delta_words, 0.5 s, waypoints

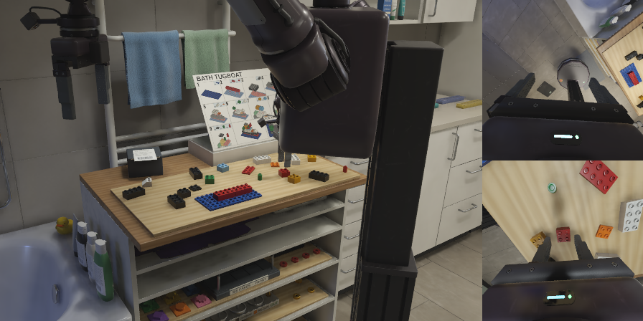R 158 549 1482, -1 100 0, -30 0 95, 46. L -277 193 805, 0 100 0, 21 0 98, 110. Base. Camera 618, 0 35 94, 100 -1 0

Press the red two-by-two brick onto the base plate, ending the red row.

R right 2 down 7 away 2 tipaway 0 L right 0 B500500500
